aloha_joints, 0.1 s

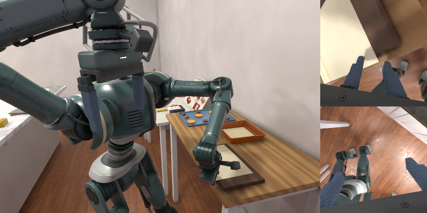R joints 6 135 28 106 -35 102 -148, 294 -295 432, 0 0 -100, 0 -100 0, 110. L joints 97 3 -119 94 -86 93 87, 389 76 38, 2 54 -84, -3 -84 -54, 34. Torso joints 437. Base. Camera 546 -541 563, -51 79 -33, 85 52 -5
[1.690, 0.044, -2.086, 1.646, -1.506, 1.627, 1.523, 0.31, 0.110, 2.365, 0.495, 1.853, -0.612, 1.784, -2.578, 1.00, 0.437, 0.000, 0.000, 0.000]

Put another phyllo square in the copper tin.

[1.673, 0.062, -2.108, 1.656, -1.531, 1.606, 1.524, 0.31, 0.109, 2.365, 0.495, 1.853, -0.612, 1.784, -2.578, 1.00, 0.437, 0.000, 0.000, 0.000]
